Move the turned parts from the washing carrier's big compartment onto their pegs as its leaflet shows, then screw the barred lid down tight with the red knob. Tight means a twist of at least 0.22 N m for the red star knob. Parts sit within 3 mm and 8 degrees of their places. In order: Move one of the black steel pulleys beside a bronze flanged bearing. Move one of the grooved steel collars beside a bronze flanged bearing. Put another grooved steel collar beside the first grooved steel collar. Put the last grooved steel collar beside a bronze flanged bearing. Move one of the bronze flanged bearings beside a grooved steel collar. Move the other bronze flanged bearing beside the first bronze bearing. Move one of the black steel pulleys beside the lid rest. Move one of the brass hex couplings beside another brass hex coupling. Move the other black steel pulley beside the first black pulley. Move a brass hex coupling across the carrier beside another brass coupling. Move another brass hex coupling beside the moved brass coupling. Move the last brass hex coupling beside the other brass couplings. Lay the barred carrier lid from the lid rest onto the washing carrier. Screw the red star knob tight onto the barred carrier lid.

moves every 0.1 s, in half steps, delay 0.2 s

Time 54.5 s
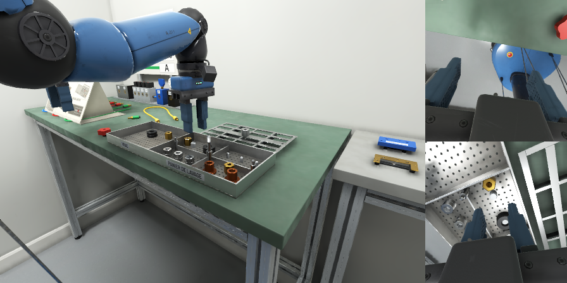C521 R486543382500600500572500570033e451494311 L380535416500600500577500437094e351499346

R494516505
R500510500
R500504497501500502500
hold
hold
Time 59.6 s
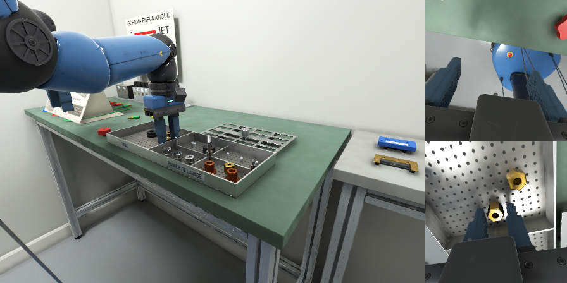C521 R469554386500600500569500572029e445496309 L380535416500600500577500437094e351499346

R500468500
R497462503500502500513
R487462516
R474468531500504500500
R455480552498506501500
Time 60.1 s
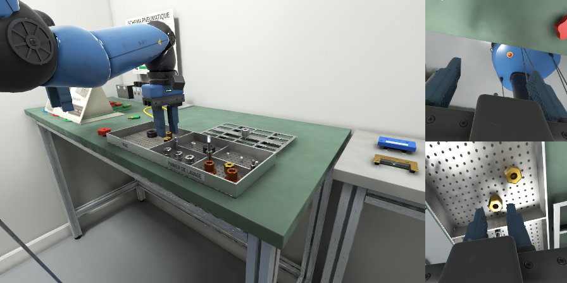C521 R468545387500600501570499571039e445495311 L380535416500600500577500437094e351499346

R442492568498508501500
R442502568500508500500
R450510556500508500500
R468516534
R487518516
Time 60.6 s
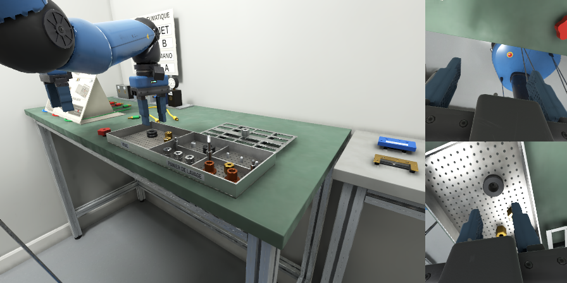C521 R454544403500600499575500566042e443490324 L380535416500600500577500436094e351499346

hold
R499502498
hold
hold
R501510502
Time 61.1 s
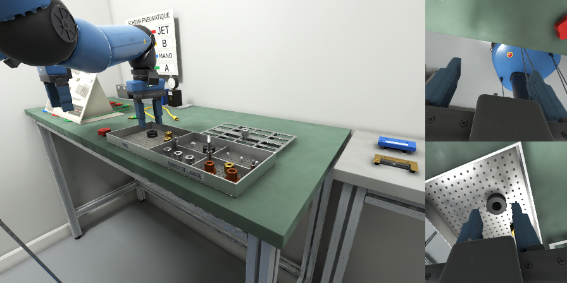C521 R452546405500600500575500566042e442489326 L381535416500600500577500436094e351499346

R501522502
R500528500502502499500
R502528499
R502522499500500500500
R500514500
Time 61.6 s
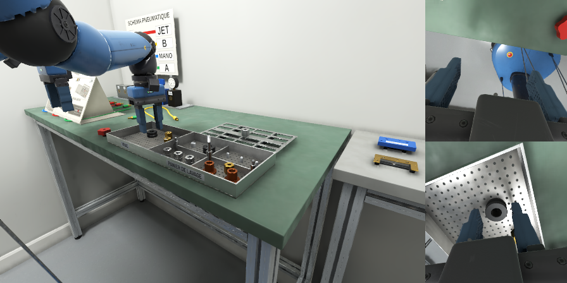C521 R452552405500600500576500565042e442489326 L380535416500600500577500437094e351499346

R500508500
hold
hold
R499498498500500500460
R499500498500500500460
R500500500500500500460
